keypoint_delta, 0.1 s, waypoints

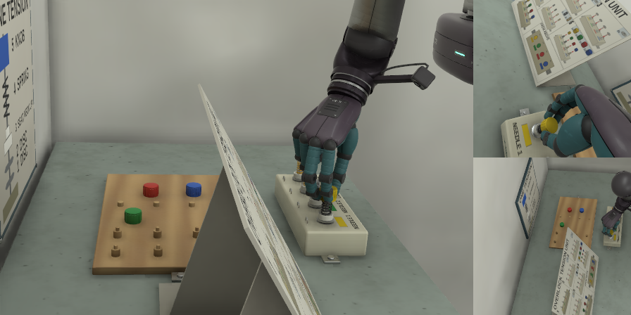R 152 346 946, 0 100 0, -60 0 -80, 15, tips 15 31 124, 23 61 125, 5 61 125, -10 41 57, -22 41 52. Base. Camera 423, 2 30 95, 100 -5 0

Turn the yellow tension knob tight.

R498500499499500473500500531t501522492i499491497m500490496r499501499l501499500 B500500500
